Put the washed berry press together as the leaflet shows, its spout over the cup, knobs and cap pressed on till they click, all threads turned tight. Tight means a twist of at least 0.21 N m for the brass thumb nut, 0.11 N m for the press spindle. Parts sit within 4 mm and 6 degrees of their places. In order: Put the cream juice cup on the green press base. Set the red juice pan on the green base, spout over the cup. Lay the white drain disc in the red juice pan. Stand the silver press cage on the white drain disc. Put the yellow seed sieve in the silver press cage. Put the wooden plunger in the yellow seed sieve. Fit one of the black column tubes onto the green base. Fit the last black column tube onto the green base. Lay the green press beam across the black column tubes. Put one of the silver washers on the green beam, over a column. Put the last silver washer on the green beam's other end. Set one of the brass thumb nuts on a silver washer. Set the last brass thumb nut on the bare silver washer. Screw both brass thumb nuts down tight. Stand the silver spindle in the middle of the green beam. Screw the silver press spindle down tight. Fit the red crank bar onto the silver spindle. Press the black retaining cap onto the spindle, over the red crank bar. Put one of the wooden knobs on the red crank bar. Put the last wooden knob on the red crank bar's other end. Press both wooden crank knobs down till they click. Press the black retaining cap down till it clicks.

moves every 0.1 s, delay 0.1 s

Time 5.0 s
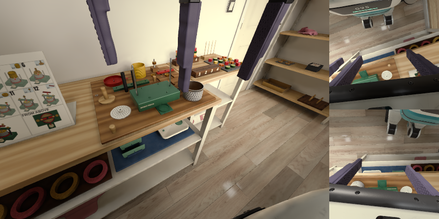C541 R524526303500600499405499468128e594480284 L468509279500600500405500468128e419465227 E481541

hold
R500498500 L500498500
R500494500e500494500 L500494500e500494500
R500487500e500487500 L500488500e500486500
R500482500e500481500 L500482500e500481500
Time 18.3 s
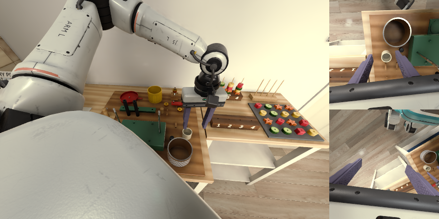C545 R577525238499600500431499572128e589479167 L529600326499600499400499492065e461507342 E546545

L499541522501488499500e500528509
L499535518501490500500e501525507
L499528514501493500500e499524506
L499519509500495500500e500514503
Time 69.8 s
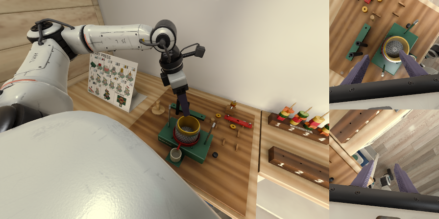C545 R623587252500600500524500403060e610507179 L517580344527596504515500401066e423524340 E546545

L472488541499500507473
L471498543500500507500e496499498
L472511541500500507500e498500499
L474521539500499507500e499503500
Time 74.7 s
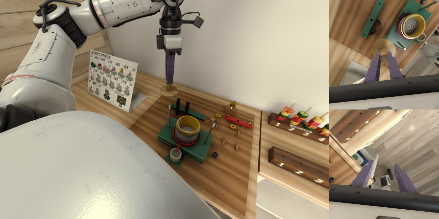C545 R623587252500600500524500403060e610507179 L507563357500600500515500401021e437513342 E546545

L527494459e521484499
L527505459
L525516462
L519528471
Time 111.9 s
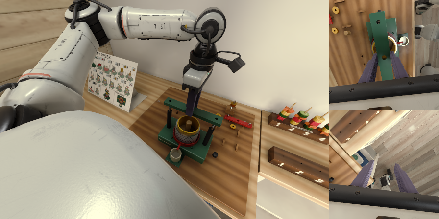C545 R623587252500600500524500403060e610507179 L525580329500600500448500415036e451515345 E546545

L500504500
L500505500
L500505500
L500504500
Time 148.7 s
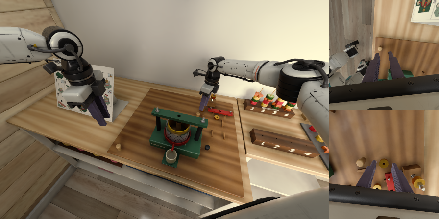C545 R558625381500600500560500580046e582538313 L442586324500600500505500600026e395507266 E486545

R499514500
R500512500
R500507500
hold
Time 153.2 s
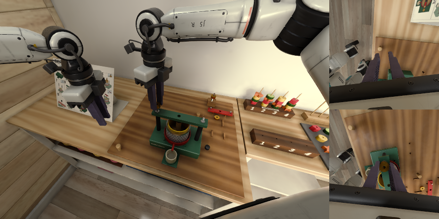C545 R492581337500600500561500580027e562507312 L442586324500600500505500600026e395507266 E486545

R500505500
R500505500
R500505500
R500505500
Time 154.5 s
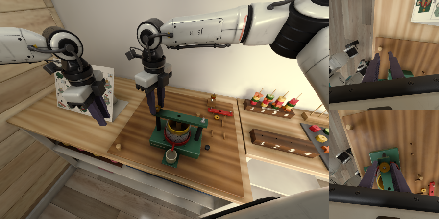C545 R492585337500600500561500580039e562509312 L443586324500600500505500600026e396507266 E486545

hold
R500494500
R501487500
R508481502
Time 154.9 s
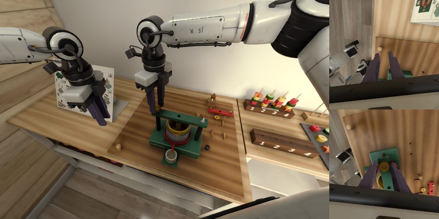C545 R492582337500600500561500580039e562507312 L443586324500600500505500600026e395507266 E486545

R517480506500500500507
R528487510
R537497512
R544506514
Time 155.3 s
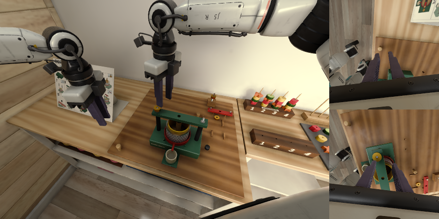C545 R504576341500600500561500580046e572506310 L443586324500600500505500600026e395507266 E486545

R547512515e535507494
R547516515e533508493
R546518515
R546520515
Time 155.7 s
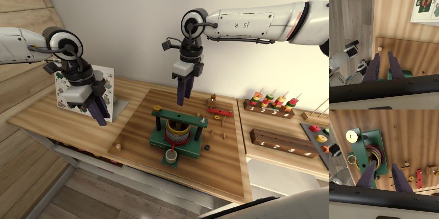C545 R525583348500600500560500580046e588510307 L443586324500600500505500600026e395507266 E486545

R546522515
R544523515
R543524514500501499500
R542527514
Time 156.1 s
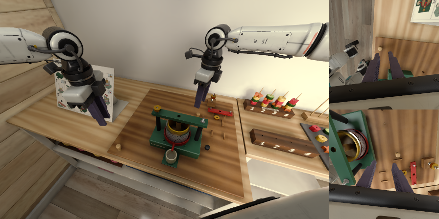C545 R545593354500600500561500579046e599517303 L442587324500600500505500600026e395507266 E486545

R541530514500500500500e516512492
R539532513
R536534512
R533536511
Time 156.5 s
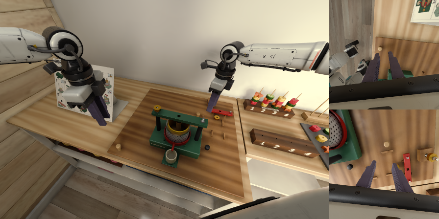C545 R562608360500600499561501579046e605524301 L442586324500600500505500600026e395507266 E486545

R530535510
R525530508
R519525506
R512518504
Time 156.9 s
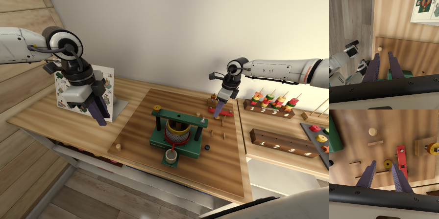C545 R574622363500600499561501579046e606530300 L442586324500600500505500600026e395507266 E486545

R506511502
R502504501
hold
hold
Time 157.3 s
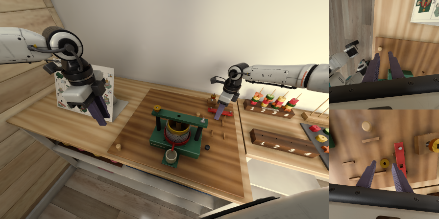C545 R575624364500600500561500579046e606531300 L442586324500600500505500600026e395507266 E486545

R500500500
R500501500
R500504501
R500507501
R500511501
R500514501
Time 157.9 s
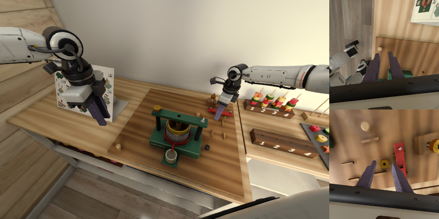C545 R576627364500600500561500579046e605533301 L443586324500600500505500600026e395507266 E486545

R499511500
R499507500
hold
hold
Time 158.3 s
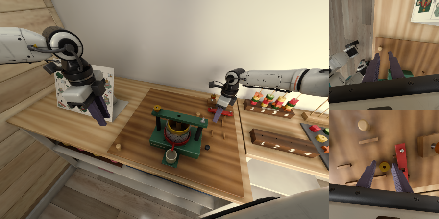C545 R575631364500600500561500579046e605534302 L443586324500600500505500600026e395507266 E486545

R501500500500500500470
hold
hold
hold
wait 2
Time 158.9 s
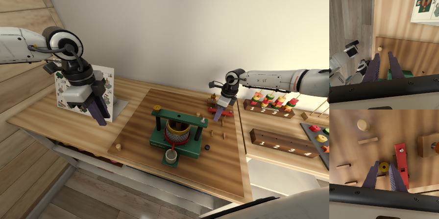C545 R575631365500600500561500579029e605534302 L442586324500600500505500600026e395507266 E486545

hold
hold
R498493498
R495485495
R489475488
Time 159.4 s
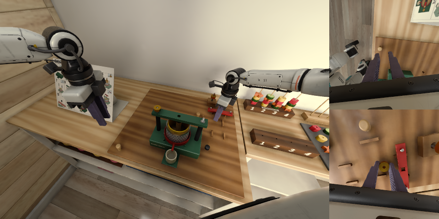C545 R575629364500600500561500579029e605534301 L442586324500600500505500600026e395507266 E486545

R482467481e509482492
R478462477e509481491
R476460475e508483491
R476458475e506483492
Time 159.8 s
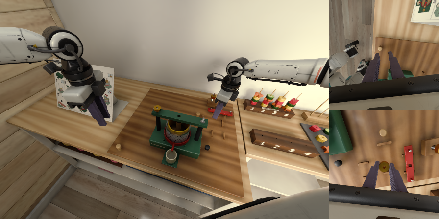C545 R565612354500600501561499579029e610525296 L442586324500600500505500600026e395507266 E486545

R477457476e504483493
R478457476
R478457477
R477457476
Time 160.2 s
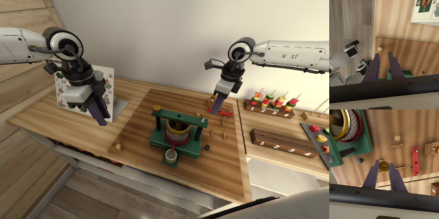C545 R555592343500600500561500579029e611518294 L442587324500600500505500600026e395507267 E486545

R475460474
R472468471
R471477469e490483502
R473489472
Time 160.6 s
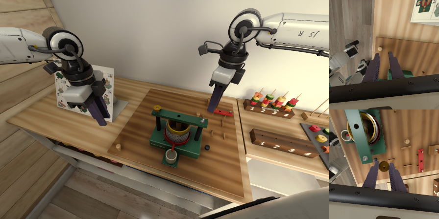C545 R543578331500600500561500579029e608511294 L442586324500600500505500600026e395507266 E486545

R477499477
R484505485
R492506492
R497504496
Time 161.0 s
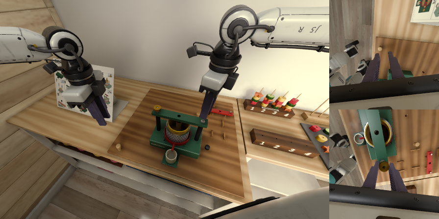C545 R536579323500600500561500579029e606509296 L443586324500600500505500600026e396507266 E486545

R499501499
hold
hold
R500501500
R501503500
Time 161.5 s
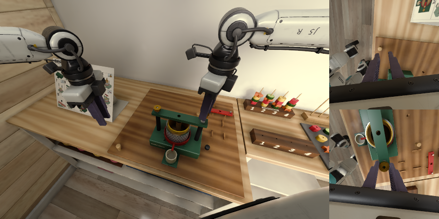C545 R536579323500600500561500579029e605509296 L442586324500600500505500600026e395507266 E486545

R501505500
R500505500
R500505500
R500505500501500500500
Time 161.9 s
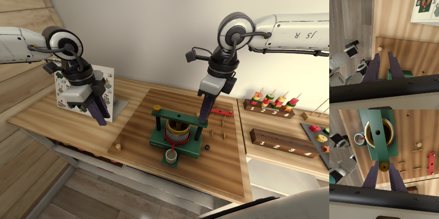C545 R536581323500600500561500579029e606510296 L442586324500600500505500600026e395507266 E486545

R500505500
R500505500
R500505500
R500505500
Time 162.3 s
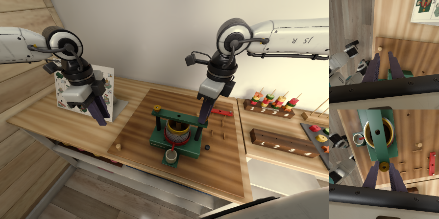C545 R536584323500600500561500579029e606511296 L442586324500600500505500600026e395507266 E486545

R500503500
R500501500
hold
hold
R500501500500500500513
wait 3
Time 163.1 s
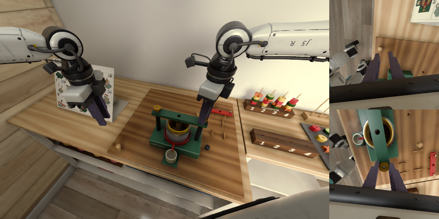C545 R536584323500600500561500579032e606512297 L442586324500600500505500600026e395507267 E486545

hold
hold
L502498501500499500520
R499499500 L505494501
R499499500500489500500 L514489504500497500500
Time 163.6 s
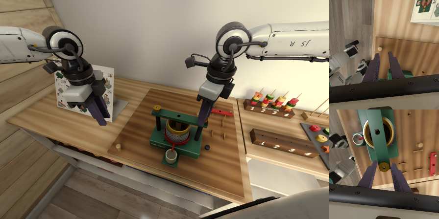C545 R536585323500600500561500579042e606511297 L443586324500600500504500600026e396506267 E486545

R500499500500470500500 L527486508500494500500
R501500500500457500500e501502500 L537486510500492500500
R501500500500453500500 L543489511500492500500
R500500500500453499500 L546491512500492500500
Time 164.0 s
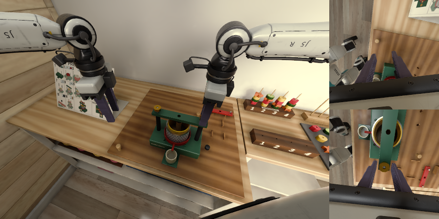C545 R536585323500600500517500599042e606513297 L456580327500600500495500600046e408504273 E486545

R500500500500453499500 L547494513500491500500
R500500500499452500500e499502501 L547496513501491500500
R500500500499452500500 L547497513501491500500
R499500500500453500500 L542499512500492500500
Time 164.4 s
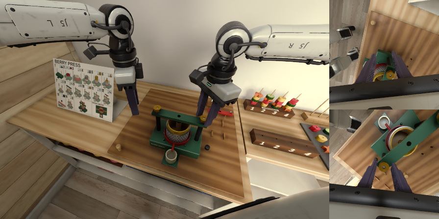C545 R536584323500600500446500584042e606515297 L477577333500600500481500598046e428504280 E486545

R500500500500453500500 L536502510500493499500
R500500500500452499500e500502501 L525508507501495499500
R500500500500452499500 L513515504501497500500
R499500500500463500500 L504517501
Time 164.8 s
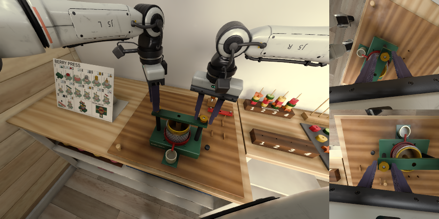C545 R536585323500600500404500527042e606516298 L491580337500600500472500596046e439508283 E486545

R500500500500483500500 L501513500
L500507501
R500500500 L500503500
hold
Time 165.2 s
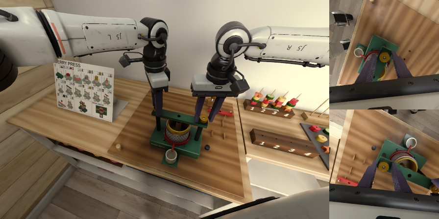C545 R536585323500600500400500502042e606517298 L492585337500600500472500596046e439510284 E486545

hold
hold
R500500500500500500474 L500500501500500500471
R501500500
hold
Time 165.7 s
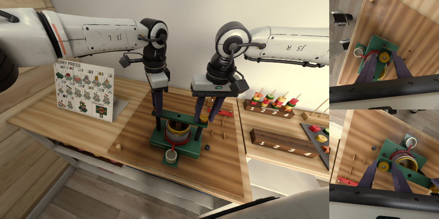C545 R536585323500600500400500503036e606517298 L492585337500600500472500596046e440510284 E486545

hold
hold
hold
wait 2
R500500500500524500500e500496499 L500500500500523500500
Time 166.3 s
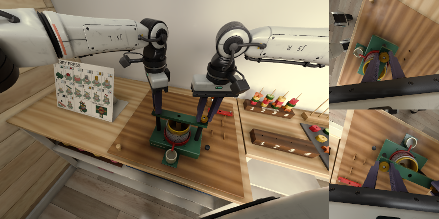C545 R536585323500600500400500503029e607517298 L492585337500600500472500596027e440510284 E486545

R500500500500548501500 L500500500500547500500
R500500500500555501500 L500500500500555499500
R500500500500555501500e499496499 L500500500500555499500
R500500500500556501500 L500500500500555500500
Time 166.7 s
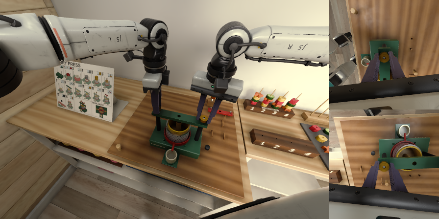C545 R536585323500600500424500565029e606515297 L492585337500600500538500592027e438512285 E486545

R500500500501556501500e499494498 L500500500500556500500
R500500500501555500500 L500500499500556500500
R500500500500555500500 L500500499500556500500
R500500500501556501500e500495498 L500500499500556500500
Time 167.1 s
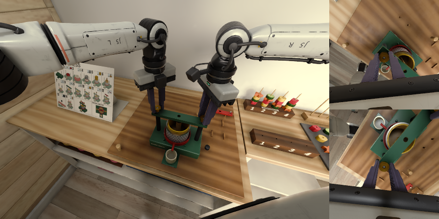C545 R536585323500600500499500600029e606513297 L492585337500600500595500532027e437515285 E486545

R500500500501556501500 L500500499500555500500
R500500500500556500500 L500500499500555500500
R500500500500556500500e498494499 L500500499500556500500
R500500500501555500500 L499500499499556500500
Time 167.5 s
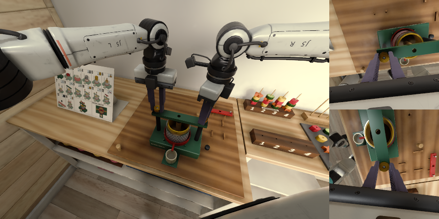C545 R536585323500600500575500566029e606511296 L492585337500600500586500449027e437517286 E486545

R500500500501555500500 L499500499499556500500
R500500500500556501500e498493498 L499500499500556500500
R500500500500556500500 L499500500500556500500
R500500500500556500500 L499500500499555500500
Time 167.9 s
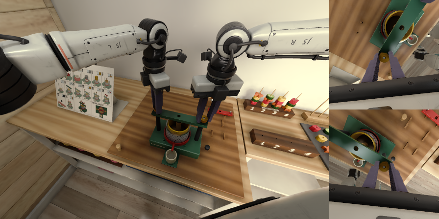C545 R536585323500600500599500486029e605508296 L492585337500600500517500402027e436520286 E486545

R500500500500556500500e499493498 L499500500500555500500
R500500500500555500500 L499500500500556500500
R500500500501555500500 L499500500500556500500
R500500500501556500500e498492497 L499500500500555500500
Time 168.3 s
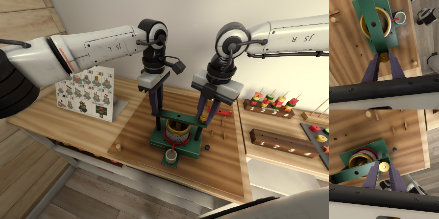C545 R536585323500600500555500416029e604506295 L492585337500600500437500422027e436521287 E486545

R500500500500552501510 L499500500500551500511
R500500500500532501509 L499500500500532500500
L500500500500511500500
hold
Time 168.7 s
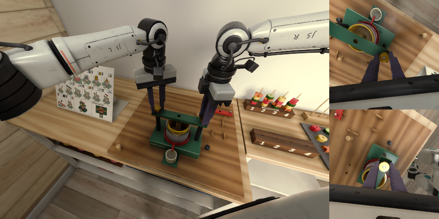C545 R536585323500600500497500400039e604503294 L492585337500600500404500472027e436522287 E486545

R499500500500500500500
L500500500
hold
hold
R500500500500475500500 L500500500500476500500
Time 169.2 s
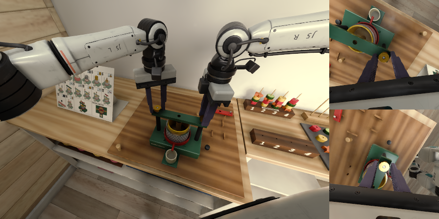C545 R536585323500600500497500400038e604503294 L492585337500600500404500472038e436522287 E486545

R500500500500451499500e501504502 L500500500500451500500
R501500500500444499500 L501500500500443500500
R500500500500443500500 L500500500500443500500e501492499
R500501500500443500500 L500500500500443500500
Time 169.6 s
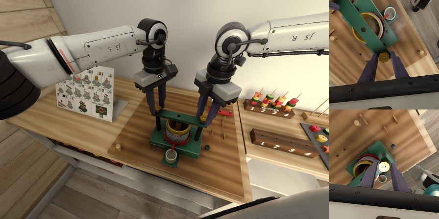C545 R536585323500600500562500421038e605506295 L492585337500600500445500417038e436520287 E486545

R500500500500442500500 L500500500500443500500
R500500500500442500500e501505501 L500500500499443500500
R500500500500443500500 L500500500500442500500
R500500500500443500500 L500500500500442500500
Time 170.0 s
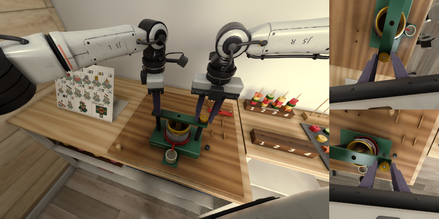C545 R536585323500600500600500498038e605509296 L492585337500600500529500404038e437518286 E486545

R500500500500443500500e501505501 L500500500500443500500
R500500500500443500500 L500500500500443500500
R500500500500443500500 L500500500500443500500
R500500500500443499500e500504502 L500499500500443500500
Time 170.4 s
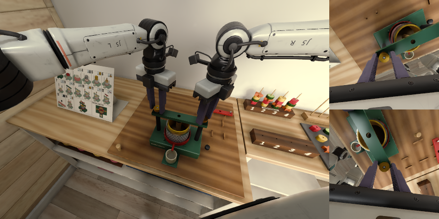C545 R536585323500600500565500576038e606512296 L492585337500600500592500462038e437516286 E486545

R500500500500443499500 L500500500500443500500
R500500500500442500500 L500500500500442500500
R500500500500442500500e502504500 L500500500500442500500
R500500500500443500500 L500500500499443500500
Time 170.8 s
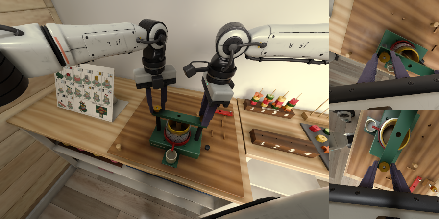C545 R536585323500600500482500598038e606514297 L492585337500600500588500548038e437514285 E486545

R500500500500443499500 L500500500499443500500
R500500500500443499500e500503501 L500500500500443500500
R500500500500446500478 L500500500500447501478
R500500500500465500500 L500500500500465501500
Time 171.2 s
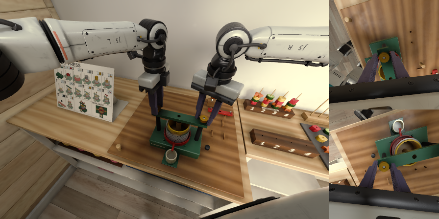C545 R536585323500600500413500550038e607516297 L492585337500600500520500598038e438512284 E486545

R501500500500486499500 L501500500500486500500
R500500500
R500500500500501500500 L500500500500501500500
R500500500500503500500 L500500500500502500500
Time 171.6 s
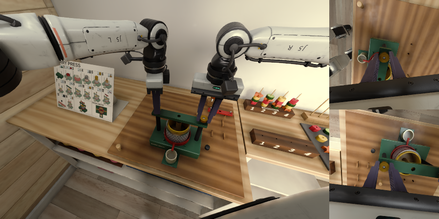C545 R536585323500600500404500529027e607517297 L492585337500600500498500600029e439511284 E486545

R500500500500507500500 L500500500500507500500
R500500500500526500500 L500500500500526500500
R500500500500547500500e499494499 L500500500500547500500
R500500500500555501500 L500500500500556500500
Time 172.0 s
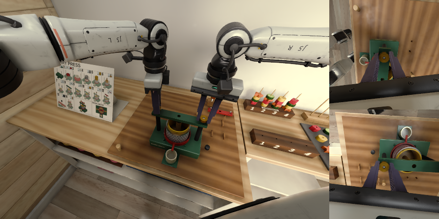C545 R536585323500600500417500556027e606515297 L492585337500600500527500596029e438513285 E486545

R500500500500557501500 L500500500500557500500
R500500500500558501500e498494499 L500500499500557500500
R500500500500557501500 L500500499500557500500
R500500500500557501500 L500500499499557500500
